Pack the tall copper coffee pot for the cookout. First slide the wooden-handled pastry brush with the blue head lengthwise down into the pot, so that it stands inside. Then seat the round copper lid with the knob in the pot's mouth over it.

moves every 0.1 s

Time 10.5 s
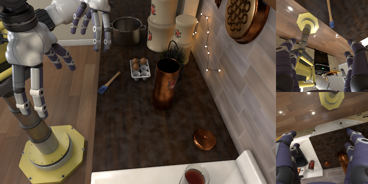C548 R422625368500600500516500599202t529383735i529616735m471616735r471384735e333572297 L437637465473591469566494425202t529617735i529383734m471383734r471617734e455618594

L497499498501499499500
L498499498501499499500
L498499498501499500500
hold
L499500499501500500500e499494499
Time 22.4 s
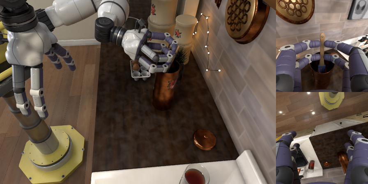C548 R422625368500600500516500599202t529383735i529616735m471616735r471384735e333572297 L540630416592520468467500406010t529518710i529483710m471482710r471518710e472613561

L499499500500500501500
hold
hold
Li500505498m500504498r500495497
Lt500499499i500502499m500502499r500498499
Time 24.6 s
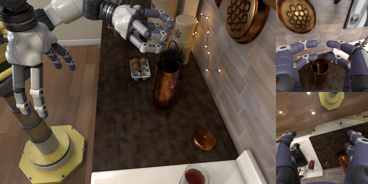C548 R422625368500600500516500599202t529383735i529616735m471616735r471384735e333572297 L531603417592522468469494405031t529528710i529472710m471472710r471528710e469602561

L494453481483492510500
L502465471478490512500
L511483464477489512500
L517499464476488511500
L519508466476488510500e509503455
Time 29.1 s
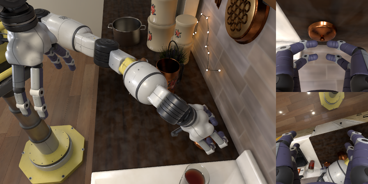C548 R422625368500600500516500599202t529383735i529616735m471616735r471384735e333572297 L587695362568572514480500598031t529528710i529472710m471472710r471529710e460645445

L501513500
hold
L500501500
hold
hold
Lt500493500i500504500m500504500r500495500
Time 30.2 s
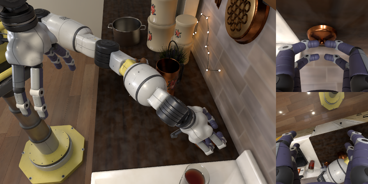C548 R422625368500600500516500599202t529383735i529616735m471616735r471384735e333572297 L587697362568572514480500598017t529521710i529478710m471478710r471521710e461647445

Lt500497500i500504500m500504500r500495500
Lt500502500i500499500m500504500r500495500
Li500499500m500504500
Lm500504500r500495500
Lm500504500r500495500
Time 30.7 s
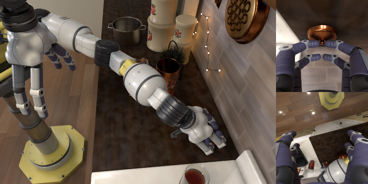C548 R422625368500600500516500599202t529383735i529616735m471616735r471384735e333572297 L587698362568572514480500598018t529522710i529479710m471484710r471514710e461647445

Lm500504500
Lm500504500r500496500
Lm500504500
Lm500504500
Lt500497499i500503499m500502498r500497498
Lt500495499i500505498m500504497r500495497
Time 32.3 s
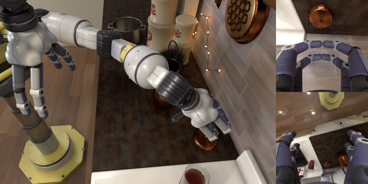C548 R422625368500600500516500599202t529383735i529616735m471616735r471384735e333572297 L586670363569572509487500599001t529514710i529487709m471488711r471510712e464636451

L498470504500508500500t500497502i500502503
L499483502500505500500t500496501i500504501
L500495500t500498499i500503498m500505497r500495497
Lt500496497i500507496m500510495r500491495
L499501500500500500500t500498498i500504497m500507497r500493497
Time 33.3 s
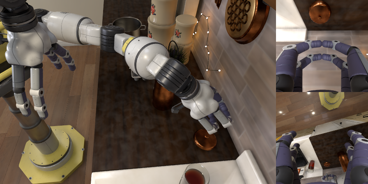C548 R422625368500600500516500599202t529383735i529616735m471616735r471384735e333572297 L585664364569572504494500600000t529511710i529488710m471489711r471511711e468634458

L503515498500498500500t500515502i500486500m500485499r500515499
L504525497500496500500t500516501i500483501m500482500r500518500
L504532496500494500500i500487500
L504537497500493499500t500505499i500494500
L504537497500493499500r500502500
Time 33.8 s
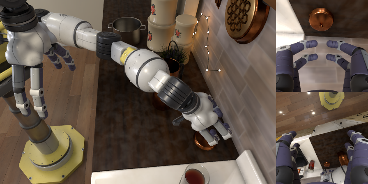C548 R422625368500600500516500599202t529383735i529616735m471616735r471384735e333572297 L587680363568572511484500599031t529528711i529472711m471471711r471529711e463638450

L503535498500495499500
L501531499500497499500
L501525499t500499500m500501500r500499500
L501521499500500500500
L500514499
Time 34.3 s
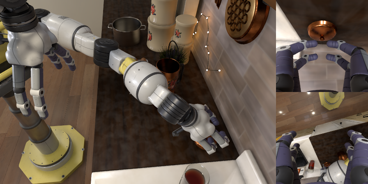C548 R422625368500600500516500599202t529383735i529616735m471616735r471384735e333572297 L588695362568572514480500598031t529528711i529472711m471471711r471529711e460644444

L499511500
L500508500
L501507500
hold
hold
hold
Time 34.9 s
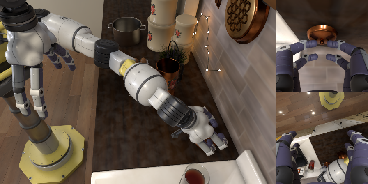C548 R422625368500600500516500599202t529383735i529616735m471616735r471384735e333572297 L588698362568572514480500598031t529528711i529472710m471471711r471528711e460646444

Lt500496500i500505500m500505500r500495500
hold
Lt500496500m500505500r500495500
L500501500t500497500i500505500m500505500r500495500
Lt500497500i500505500m500505500r500495500
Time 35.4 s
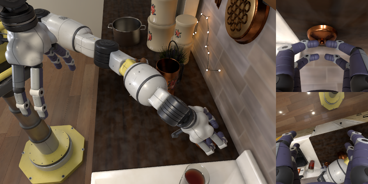C548 R422625368500600500516500599202t529383735i529616735m471616735r471384735e333572297 L588698362568572514480500598021t529523711i529477710m471478711r471522711e460646445

Lt500497500m500505500r500495500
Lt500496500i500505500m500505500r500495500
Lt500496500i500500501m500505500r500495500
Lt500501500i500499500m500505500r500495500
Lm500505500r500495500
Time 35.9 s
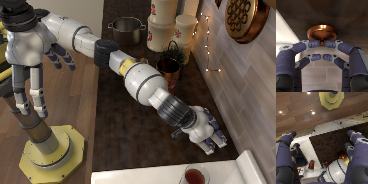C548 R422625368500600500516500599202t529383735i529616735m471616735r471384735e333572297 L588697362568572514480500598016t529521710i529479710m471485711r471514711e460646445

Lm500505500r500495500
Lt500499500i500501500m500501499r500499499
Lt500496499i500504498m500503497r500497497
Lt500494497i500508496m500507495r500493495
Lt500493497i500510495m500509495r500491495
hold
Lt500494498i500510496m500508496r500492496
Lt500494498
Lm500509496
L500499499i500511496r500491496
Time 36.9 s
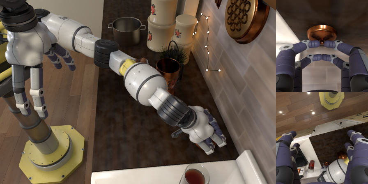C548 R422625368500600500516500599202t529383735i529616735m471616735r471384735e333572297 L588698362568572514480500598013t529519710i529481710m471490709r471510709e460646445

L500493499
L500484500i500509496m500507497r500492497
L499473501t500495497i500508496m500506497r500493497
L499464502t500496498i500506497m500505498r500495498
L498457502500502500500t500495498i500508497m500506497r500494497
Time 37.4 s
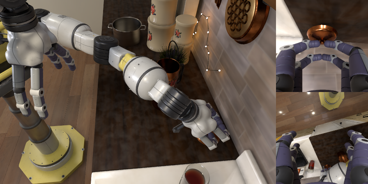C548 R422625368500600500516500599202t529383735i529616735m471616735r471384735e333572297 L588684363568572513481500598013t529519710i529481710m471490710r471510710e460641445

L497454503500504500500t500494497i500509496m500507496r500493496
L497455505500507501500i500510495m500508496r500492496
L497462504500508501500t500493496m500509495r500491495
L498472504500507500500t500492496i500512494m500510495r500490495
L499484502500505501500
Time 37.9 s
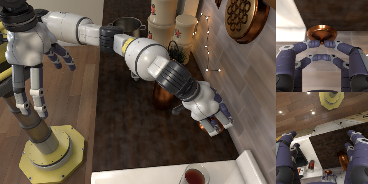C548 R422625368500600500516500599202t529383735i529616735m471616735r471384735e333572297 L586665364570571506492500600012t529519710i529481710m471490710r471510710e467633456

L500494501500502501500
hold
hold
hold
L500500500
hold
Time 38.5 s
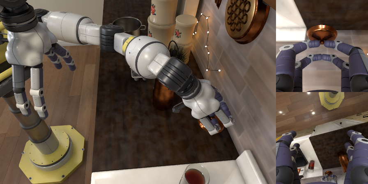C548 R422625368500600500516500599202t529383735i529616735m471616735r471384735e333572297 L586664364569572504494500600012t529518710i529481710m471490710r471510710e467632457

L499494501500502500500
L498487502500504500500
L495474505500508500500
L492462508500512500500
L489455513500514501500
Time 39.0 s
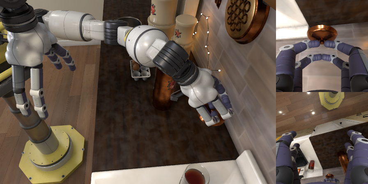C548 R422625368500600500516500599202t529383735i529616735m471616735r471384735e333572297 L584653365570571497505499600012t529518710i529481710m471490710r471510710e472630467

L487454516500515502500
L484456518499515501500
L482459521499515501500
L479464525500515502500
L476467527500515502500
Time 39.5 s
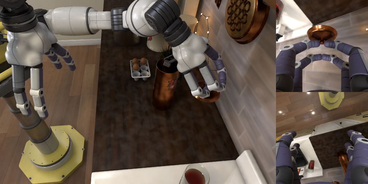C548 R422625368500600500516500599202t529383735i529616735m471616735r471384735e333572297 L574630375567571477533499594012t529518710i529481710m471490710r471510710e479626491

L472472531500516502500
L471479534500515502500
L470485536500514502500
L469490536500513502500
L469496537501510502500
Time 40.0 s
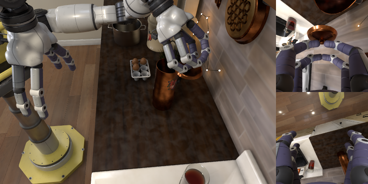C548 R422625368500600500516500599202t529383735i529616735m471616735r471384735e333572297 L556619395558570459558499581012t529518710i529481710m471490710r471510710e483629518

L469501538501507503500
L470504536
L472507535
L479507526
L487506517
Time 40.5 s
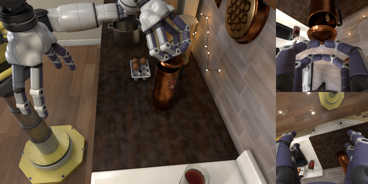C548 R422625368500600500516500599202t529383735i529616735m471616735r471384735e333572297 L542621411556570456562500579012t529518710i529481710m471490710r471510710e481635539

L493504508
L497502503
hold
hold
L500505499
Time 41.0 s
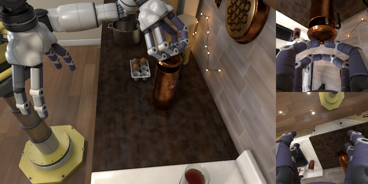C548 R422625368500600500516500599202t529383735i529616735m471616735r471384735e333572297 L540622413555572457562500579012t529518710i529481710m471490710r471510710e481635541

L499510499
L499512500
L500511501
L500509501
L500507500
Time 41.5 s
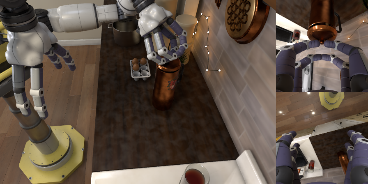C548 R422625368500600500516500599202t529383735i529616735m471616735r471384735e333572297 L540628413555572457562500579012t529518710i529481710m471490710r471510710e481638543

L500506500
L499506500
L499505500
L500505500
hold
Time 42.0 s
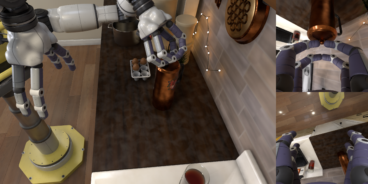C548 R422625368500600500516500599202t529383735i529616735m471616735r471384735e333572297 L540631413555572457562500579012t529518710i529481710m471490710r471510710e481640544

hold
L500501500t500495498i500509496m500507497r500493497
Lt500498499i500503499m500503499r500497499
Lt500501500i500499500m500499500r500501500
Lt500503500i500497500m500497500r500503500
Lt500505499i500495499m500495499r500505499
Lt500517502i500483500m500480500r500520500
Lt500519503i500481500
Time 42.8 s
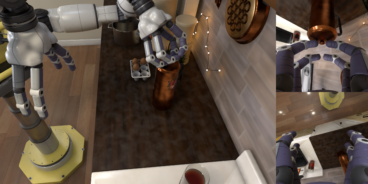C548 R422625368500600500516500599202t529383735i529616735m471616735r471384735e333572297 L540632413554572457562500579035t529530711i529470710m471478710r471522710e481640544

Lt500514502i500487500r500515501
L500498500t500507500i500501500
L497488502m500498500
L492476506t500494498
L481470515t500492499
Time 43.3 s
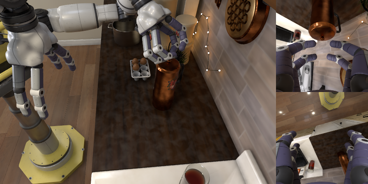C548 R422625368500600500516500599202t529383735i529616735m471616735r471384735e333572297 L537625415555572457562500579045t529537711i529467710m471468710r471532711e481638543

L470470524t500493499
L464475530
L461482531
L461487531
L464489528e493491521
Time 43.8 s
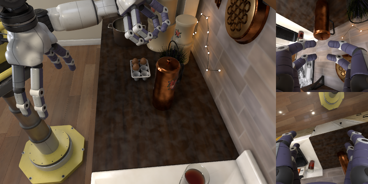C548 R422625368500600500516500599202t529383735i529616735m471616735r471384735e333572297 L517613431556571456562500579040t529533711i529467710m471468710r471532711e478633554

L473493522e492487521
L484496514e493486516
L493499506e496490507
Le499495500
L500501499
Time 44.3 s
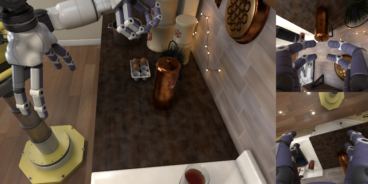C548 R422625368500600500516500599202t529383735i529616735m471616735r471384735e333572297 L511611436555572457562500579040t529533711i529467710m471468710r471532711e475628561

hold
hold
hold
hold
hold
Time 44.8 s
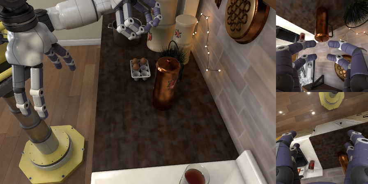C548 R422625368500600500516500599202t529383735i529616735m471616735r471384735e333572297 L511612436555572457562500579040t529533711i529467710m471468710r471532711e475628561

hold
hold
hold
hold
hold
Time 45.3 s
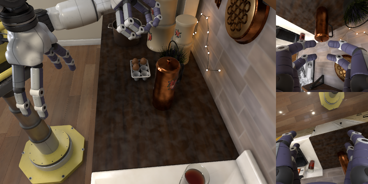C548 R422625368500600500516500599202t529383735i529616735m471616735r471384735e333572297 L511612436554572457562500579040t529533711i529467710m471468710r471532711e475628561

done
